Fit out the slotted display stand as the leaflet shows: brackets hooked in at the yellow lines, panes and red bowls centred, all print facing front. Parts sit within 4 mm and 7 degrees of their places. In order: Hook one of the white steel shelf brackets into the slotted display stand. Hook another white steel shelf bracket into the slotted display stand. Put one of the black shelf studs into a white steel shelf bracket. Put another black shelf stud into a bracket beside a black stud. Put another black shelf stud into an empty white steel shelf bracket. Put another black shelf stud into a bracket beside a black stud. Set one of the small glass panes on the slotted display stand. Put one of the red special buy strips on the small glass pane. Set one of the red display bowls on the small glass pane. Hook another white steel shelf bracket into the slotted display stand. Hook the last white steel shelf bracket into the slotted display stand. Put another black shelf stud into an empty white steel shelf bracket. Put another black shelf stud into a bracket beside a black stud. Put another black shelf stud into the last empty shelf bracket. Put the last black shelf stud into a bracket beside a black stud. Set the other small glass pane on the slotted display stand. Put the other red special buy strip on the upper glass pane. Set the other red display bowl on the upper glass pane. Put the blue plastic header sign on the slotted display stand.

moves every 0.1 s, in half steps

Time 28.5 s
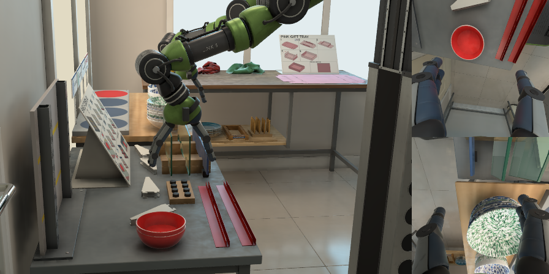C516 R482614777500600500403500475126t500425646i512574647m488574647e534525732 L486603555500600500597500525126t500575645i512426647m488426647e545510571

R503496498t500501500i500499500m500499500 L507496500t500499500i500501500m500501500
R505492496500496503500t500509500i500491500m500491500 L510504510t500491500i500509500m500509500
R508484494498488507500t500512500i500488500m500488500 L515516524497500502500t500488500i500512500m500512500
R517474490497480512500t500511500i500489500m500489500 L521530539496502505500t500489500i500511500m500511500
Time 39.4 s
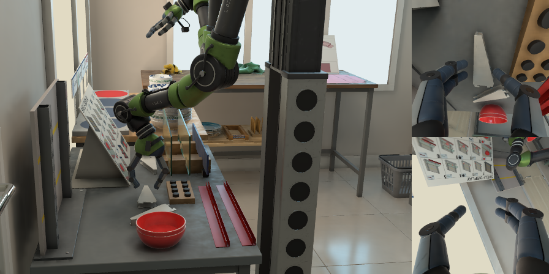C516 R453544738445553436558469425052t500465645i512534647m488534647e509560693 L456649628493597475600505495044t500531645i512470647m488470647e506556598

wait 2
L501500492
L502500486498500501500
L502500486
hold
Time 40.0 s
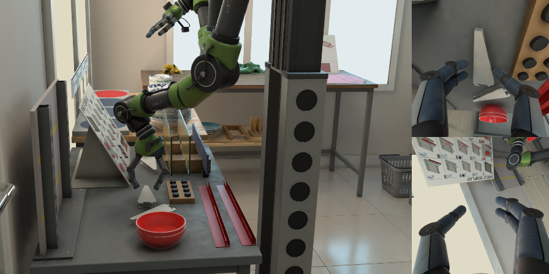C516 R453544738445553436558469425052t500465645i512534647m488534647e509560693 L456649626493596474600506494044t500531645i512470647m488470647e506557597

hold
hold
L502510499
L502522499
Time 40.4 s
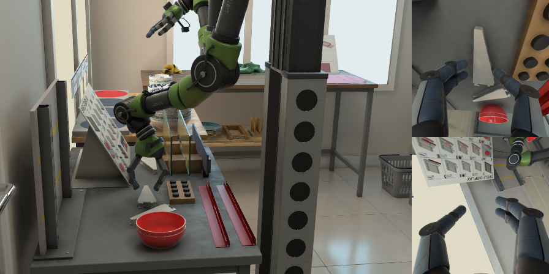C516 R453544738445553436558469425052t500465645i512534647m488534647e509560693 L456650626493596474600506494044t500531645i512470647m488470647e506557597

L502528499
L502526499501498502500
L502522499
L502518499
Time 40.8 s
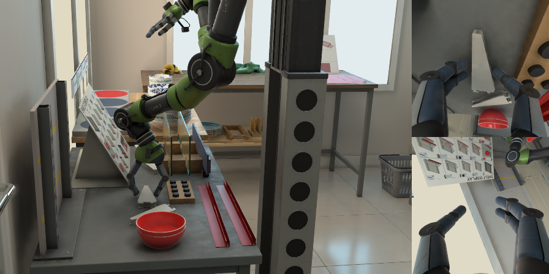C516 R453544738445553436558469425052t500465645i512534647m488534647e509560693 L456654626493596474600506495044t500531645i512470647m488470647e504556599

L502512499
hold
hold
Lt500497500i500504500m500504500
Lt500496500i500505500m500505500
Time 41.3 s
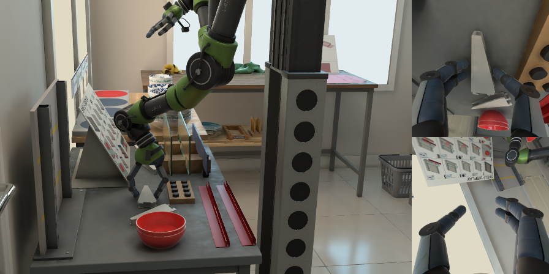C516 R453544738445553436558469425052t500465645i512534647m488534647e509560693 L456655626493596474600506495044t500531645i512471647m488471647e503556599

Li500505500m500505500
Lt500496500i500505500m500505500
Lt500496500i500505500m500505500
Lt500496500i500505500m500505500
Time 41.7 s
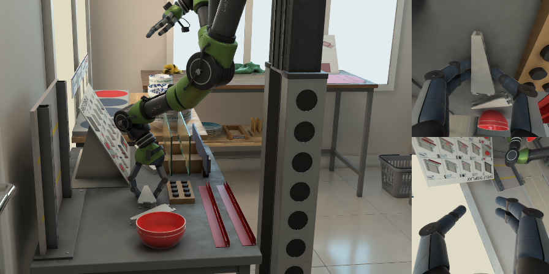C516 R453544738445553436558469425052t500465645i512534647m488534647e509560693 L456655626493596474600506495033t500527645i512477647m488477647e503556599

Lt500496500i500505500m500505500
Lt500500501i500501500m500501500
Lt500490497i500508497m500508497
Lt500479492i500516494m500516494
Lt500472487i500521491m500522491
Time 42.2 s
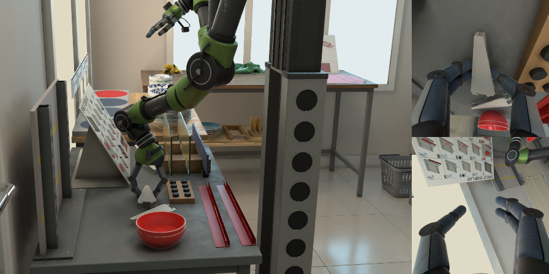C516 R453544738445553436558469425052t500465645i512534647m488534647e509560693 L456656626493596474600506495026t500523644i512481646m488479646e503556599

Lt500477490i500517493m500520492
Lt500484494i500514495m500517494
Lt500484495
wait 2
L502478499
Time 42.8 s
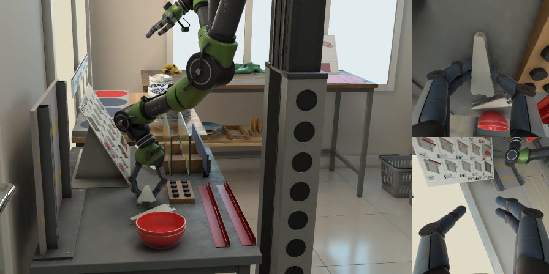C516 R453544738445553436558469425052t500465645i512534647m488534647e509560693 L456656626493596474600506495025t500522644i512481646m488479646e503556599

L502456499501502502500
L499442498506504505500
L498440497510506510500
L496438495516510518500t500481493i500516495m500519493
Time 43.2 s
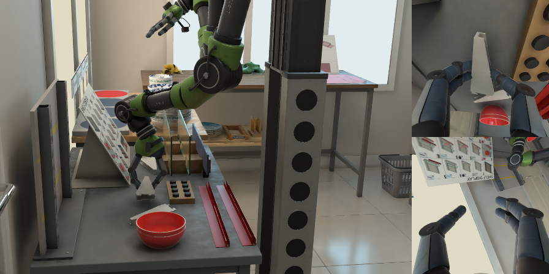C516 R453544738445553436558469425052t500465645i512534647m488534647e509560693 L456647626490597477599509494025t500522644i512481646m488479646e509558595

L497434492521514525500t500478491i500518494m500521492
L496428491525518527500t500475490i500520493m500523491
L496420488526520528500
L498414487526520528500
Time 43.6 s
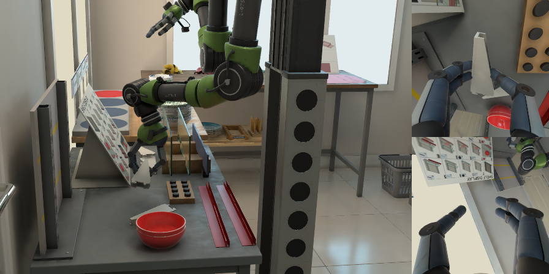C516 R453544738445553436558469425052t500465645i512534647m488534647e509560693 L454635625474596493596525486024t500522644i512481646m488480646e523560585

L497412485527520530500
L497412485527520530500
L499410486526522528500
L499410486526522528500
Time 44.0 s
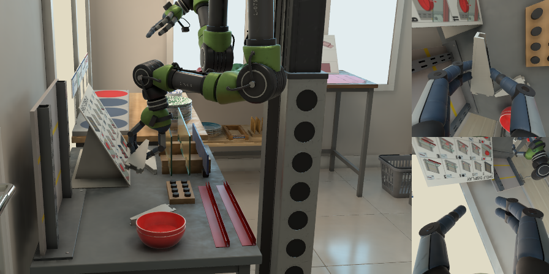C516 R453544738445553436558469425052t500465645i512534647m488534647e509560693 L453619623458590513588544481024t500522644i512481646m488480646e537559577

L499410486526522528500
L499410486527520530500
L501410487527520530500
L499408488527520530500
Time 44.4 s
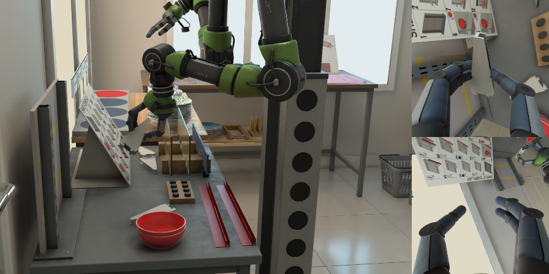C516 R453544738445553436558469425052t500465645i512534647m488534647e509560693 L453603622446577533576562479024t500522644i512481646m488480646e549556574

L500408490525520531500
L500410490524520529500
L502416489523518528500
L501430492521514525500
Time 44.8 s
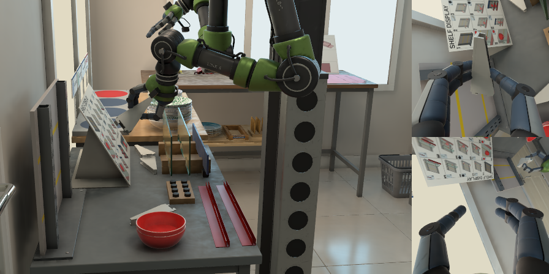C516 R454543737445553436558469425052t500465645i512534647m488534647e509560693 L452587620439561551561577481024t500522644i512481646m488480646e558554576

L501446494514510519500
L500470497508506511500
L500486497
hold
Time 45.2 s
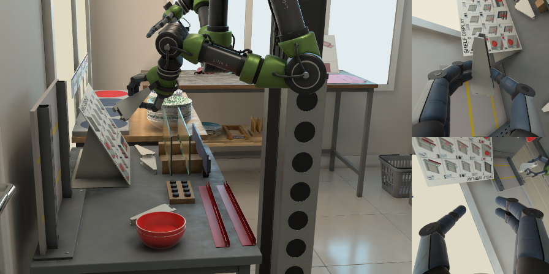C516 R454543738445553436558469425052t500465645i512534647m488534647e509560693 L452580620437552558553583483024t500522644i512481646m488480646e562553578

hold
hold
R502502499 L502502499
R502512499e500512500 L502512499e500512500
R502526499e500528500 L502526499e500528500
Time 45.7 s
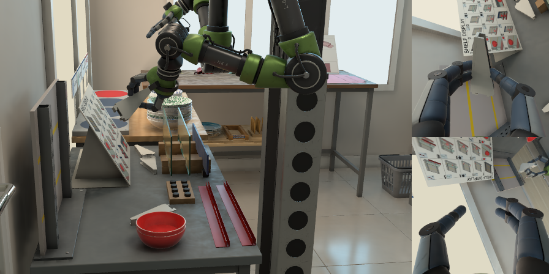C516 R454544737445553436558469425052t500465645i512534647m488534647e509560692 L452581620437552558553583484024t500522644i512481646m488480646e562553578

R502542499e500544500 L502542499e500544500
R500554500e500550497 L502554499e502550499
R500562500e502552493 L502562499e503550500
R502558499e501552494 L502560499e502550499
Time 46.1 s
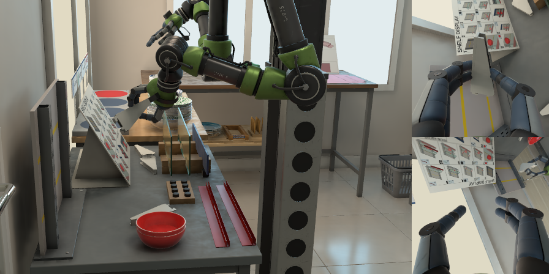C516 R453553738445553436558469425052t500465645i512534647m488534647e509568692 L452590620437552558553583483024t500522644i512481646m488480646e562561578

R502554499e500552497 L502554499e500550500
R502550499e500552500 L502550499e500552500
R502548499e500552503 L502548499e500552500
R502550499e500552500 L502550499e500552500
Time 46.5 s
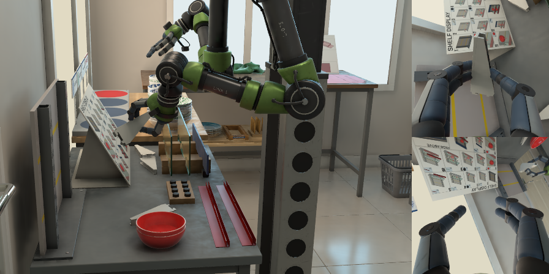C516 R454563737445553436558469425052t500465645i512534647m488534647e510577691 L452599620437552558553583484024t500522644i512481646m488480646e562570578

R503548500e500552503 L500548500e500552500
R501552502e500552500 L500552500e500552500
R500550500e500552500 L502550499e500552500
R502550499e500552500 L502550499e500552500
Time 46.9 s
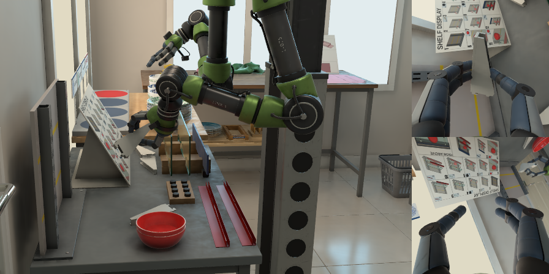C516 R454572738445553436558469425052t500465645i512534647m488534647e510586691 L452608620437552558553583484024t500522644i512481646m488480646e562579578

R502544499e498552504 L502544499e500552500
R502532499e499546508 L502532499e497548500
L502516499
hold
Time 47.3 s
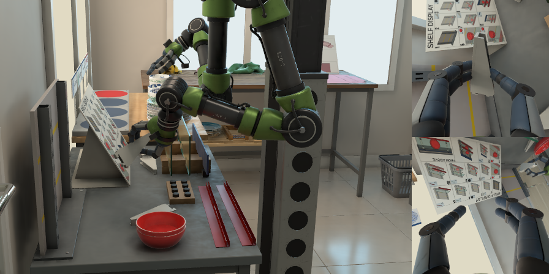C516 R453578738445553436558469425052t500465645i512534647m488534647e509595693 L452615620437552558553583483024t500522644i512481646m488480646e562587578

hold
R502502499
hold
hold
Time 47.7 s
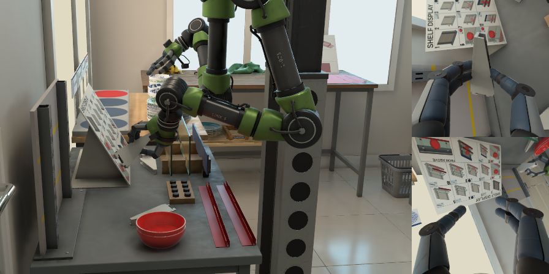C516 R453578738445553436558469425052t500465645i512534647m488534647e509595693 L452615620437552558553583484024t500522644i512481646m488480646e562587578

R502500499 L494508502504504505500
L485516503508510511500
L472526506515516517500
L465534506518520521500
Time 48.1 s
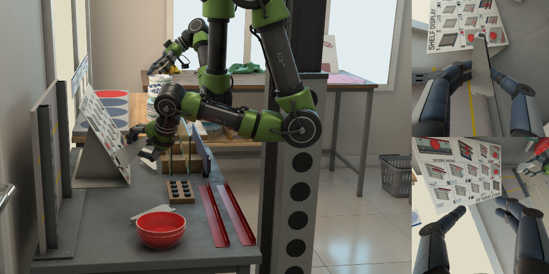C516 R454578738445553436558469425052t500465645i512534647m488534647e509595693 L450617621438546563548586485024t500522644i512481646m488480646e561588580

L460540507522522523500
L459542508523522525500
L459542508525522527500t500476490i500520492m500524490
L459542508523522528500
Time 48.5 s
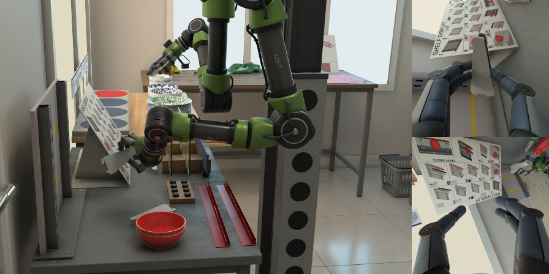C516 R454578738445553436558469425052t500465645i512534647m488534647e509595693 L442624623442527577533594492024t500522644i512481646m488480646e555590584

L462544508523522528500
L459544508523522528500
L458542506522522526500
L455538506522520526500
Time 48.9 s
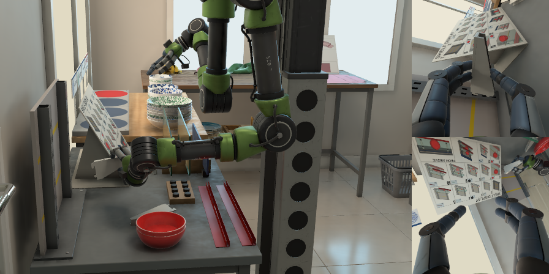C516 R454578738445553436558469425052t500465645i512534647m488534647e509595693 L435631625450506587516599502024t500522644i512481646m488480646e544593585

L454530504517516523500
L452522503512510516500
L457512499506506508500
L465504496
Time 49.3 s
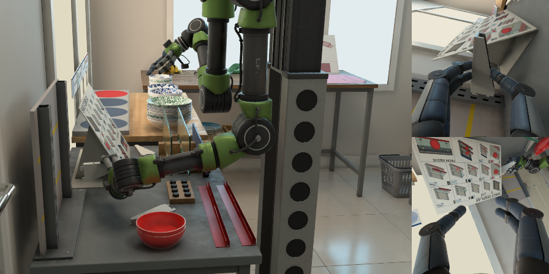C516 R453578738445553436558469425052t500465645i512534647m488534647e509595693 L427636625457493590506599510024t500522644i512481646m488480646e530594584

L478500497
L492498499498500501500
hold
hold
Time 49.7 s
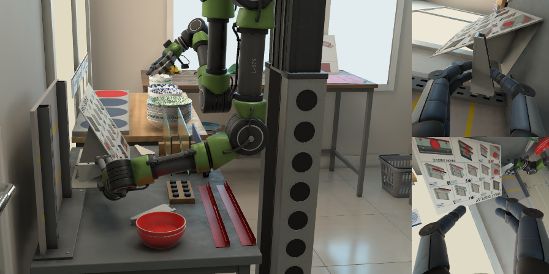C516 R453578738445553436558469425052t500465645i512534647m488534647e509595693 L424636625458493590505599510024t500522644i512481646m488480646e527595583

L502498499
hold
L496498498503500500500
L486496498506502501500
